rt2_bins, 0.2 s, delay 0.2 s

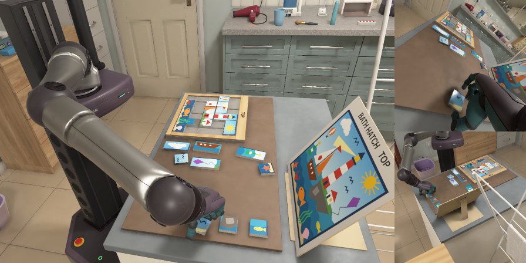R 640 -153 26, 0 0 -100, -13 99 0, 38, tips 15 11 113, 15 83 114, 6 44 74, -10 40 66, -21 39 59. Camera 883 -477 579, -48 66 -58, 83 55 -5

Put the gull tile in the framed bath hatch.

0 129 129 123 128 128 128 178 128 129 127 129 126 128 128 128 128 128 128 128 128 128 128
